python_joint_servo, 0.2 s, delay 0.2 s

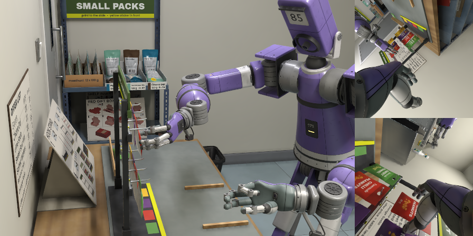R joints 98 38 -83 93 -3 -48 1, 716 -154 278, 85 -50 -14, 51 86 0, 77, tips 15 0 124, 24 93 125, 6 93 125, -10 40 65. L joints 90 39 -71 42 -3 43 -23, 766 267 251, 99 -11 11, 10 99 11, 40, tips 15 -19 125, 24 -74 125, 7 -74 125, -10 -40 66. Torso joints 470. Base. Camera 1473 853 757, -63 -71 -31, -75 66 2
right.servo_j([1.704, 0.671, -1.450, 1.627, -0.048, -0.834, 0.010])
right.gripper.move(0.077)
right.move_thumb(0.015, 0.000, 0.124)
right.move_index(0.024, 0.093, 0.125)
right.move_middle(0.006, 0.093, 0.125)
right.move_ring(-0.010, 0.040, 0.065)
left.servo_j([1.578, 0.681, -1.246, 0.728, -0.053, 0.751, -0.400])
left.gripper.move(0.040)
left.move_thumb(0.015, -0.019, 0.125)
left.move_index(0.024, -0.074, 0.125)
left.move_middle(0.007, -0.074, 0.125)
left.move_ring(-0.010, -0.040, 0.066)
torso.move(0.470)
base.move(0.000, 0.000, 0.000)

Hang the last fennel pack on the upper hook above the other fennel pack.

right.servo_j([1.722, 0.743, -1.466, 1.869, 0.028, -0.996, -0.014])
right.gripper.move(0.078)
right.move_thumb(0.015, 0.001, 0.124)
left.servo_j([1.575, 0.680, -1.246, 0.726, -0.053, 0.751, -0.402])
left.move_thumb(0.014, -0.019, 0.124)
torso.move(0.471)
